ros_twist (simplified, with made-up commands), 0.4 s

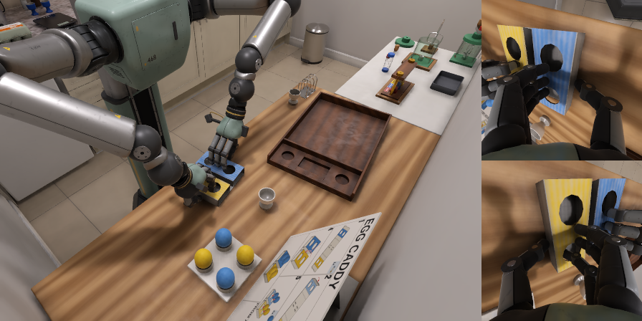R 469 -246 915, -4 50 -87, -4 87 50, 41, tips 0 -29 145, 23 28 146, 0 29 147, -23 4 145. L 452 -119 915, 2 -48 -87, -4 87 -48, 40, tips 0 30 145, 23 -28 146, 0 -28 146, -23 -28 146. Base. Camera 845 -617 1579, -38 58 -72, 83 55 0

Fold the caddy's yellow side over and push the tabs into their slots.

right_twist: {linear: {x: 0.000, y: 0.000, z: -0.006}, angular: {x: 0.00, y: 0.00, z: 0.00}}
right_gripper: {position: 0.041}
right_thumb: {thumb_x: 0.000, thumb_y: 0.000, thumb_z: 0.000}
right_index: {index_x: 0.000, index_y: 0.000, index_z: 0.000}
right_middle: {middle_x: 0.000, middle_y: 0.000, middle_z: 0.000}
right_ring: {ring_x: 0.000, ring_y: 0.043, ring_z: 0.012}
left_twist: {linear: {x: 0.000, y: 0.000, z: 0.000}, angular: {x: 0.00, y: 0.00, z: 0.00}}
left_gripper: {position: 0.037}
left_thumb: {thumb_x: 0.000, thumb_y: 0.000, thumb_z: 0.000}
left_index: {index_x: 0.000, index_y: 0.000, index_z: 0.000}
left_middle: {middle_x: 0.000, middle_y: 0.000, middle_z: 0.000}
left_ring: {ring_x: 0.000, ring_y: 0.000, ring_z: 0.000}
cmd_vel: {linear: {x: 0.000, y: 0.000}, angular: {z: 0.000}}
